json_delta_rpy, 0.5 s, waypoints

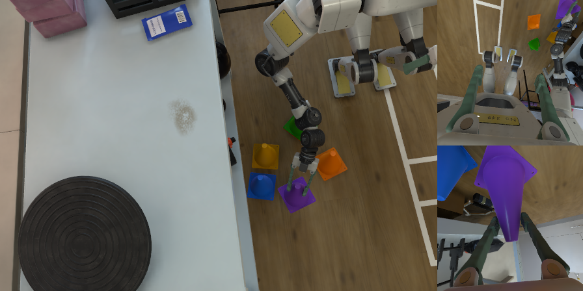R 599 -460 261, 61 -35 -71, 50 87 0, 50. L 421 -40 855, -28 -1 -96, 0 -100 1, 124. Camera 1000 -607 2087, -34 -8 -94, 15 98 -14

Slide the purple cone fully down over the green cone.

{"right": {"position": {"x": -172.5, "y": 53.8, "z": 65.3}, "rotation": {"roll": -0.4, "pitch": -0.3, "yaw": 10.4}, "grip": 0.34}, "left": {"position": {"x": -0.2, "y": 0.0, "z": -0.2}, "rotation": {"roll": 0.0, "pitch": -0.1, "yaw": 0.0}}}
